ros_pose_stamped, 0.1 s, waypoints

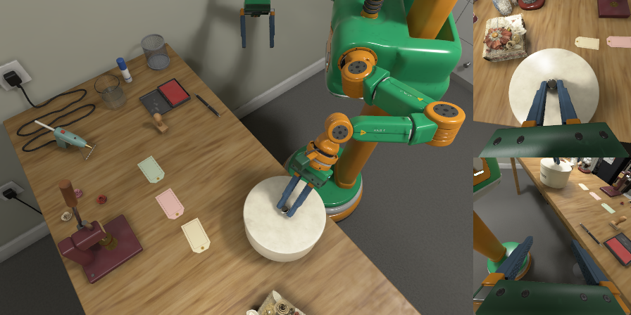R 347 -60 126, -14 80 -58, 97 24 10, 80. L 209 491 111, 35 51 -79, 82 -57 -1, 20. Camera 256 797 838, 11 -51 -86, -99 -16 -3
right_pose: {position: {x: 0.3467, y: -0.0603, z: 0.1257}, orientation: {x: -0.531, y: -0.714, z: -0.314, w: 0.331}}
right_gripper: {position: 0.0800}
left_pose: {position: {x: 0.2092, y: 0.4909, z: 0.1107}, orientation: {x: -0.839, y: -0.435, z: -0.289, w: 0.154}}
left_gripper: {position: 0.0201}

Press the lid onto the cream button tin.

right_pose: {position: {x: 0.3463, y: -0.0600, z: 0.1259}, orientation: {x: -0.531, y: -0.714, z: -0.314, w: 0.331}}
left_pose: {position: {x: 0.2084, y: 0.4906, z: 0.1097}, orientation: {x: -0.839, y: -0.435, z: -0.289, w: 0.154}}
left_gripper: {position: 0.0002}
